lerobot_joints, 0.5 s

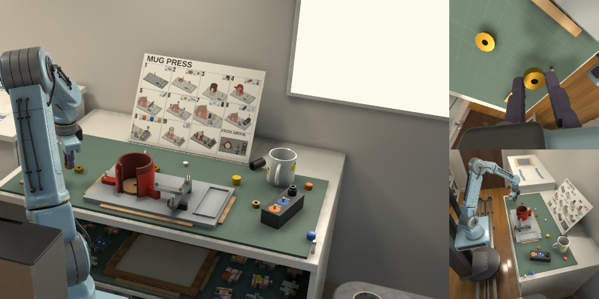R joints -45 25 -25 106 -4 61 45, 480 211 945, 0 0 -100, -72 -70 0, 25. Torso joints 442. Base. Camera -823 -572 1762, 86 22 -46, 27 -96 5
{"j1.pos": -45.4, "j2.pos": 24.8, "j3.pos": -24.7, "j4.pos": 106.0, "j5.pos": -3.9, "j6.pos": 60.8, "j7.pos": 44.5, "grip.pos": 35, "t1.pos": 441.8, "forward.pos": 0.0, "left.pos": 0.0, "turn_left.pos": 0.0}

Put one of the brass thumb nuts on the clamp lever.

{"j1.pos": -37.6, "j2.pos": 18.2, "j3.pos": -26.5, "j4.pos": 103.5, "j5.pos": -10.6, "j6.pos": 70.9, "j7.pos": 31.6, "grip.pos": 0, "t1.pos": 441.8, "forward.pos": 0.0, "left.pos": 0.0, "turn_left.pos": 0.0}
